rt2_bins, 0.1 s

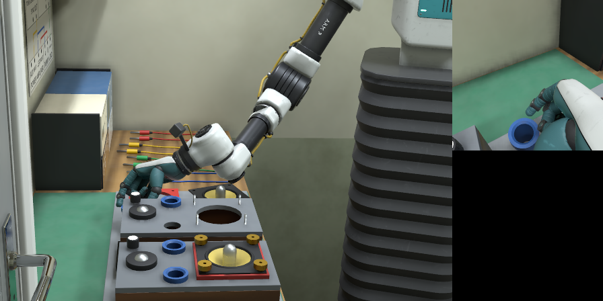R 438 -604 66, 61 -28 -74, -42 -91 0, 35, tips 15 12 124, 15 81 126, 7 44 74, -10 41 66, -21 39 59. Base. Camera 1743 -95 697, -92 -21 -34, -24 97 4

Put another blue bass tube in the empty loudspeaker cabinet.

0 128 128 128 128 128 128 232 128 128 128 128 126 128 128 128 128 128 128 128 128 128 128 128 128 128
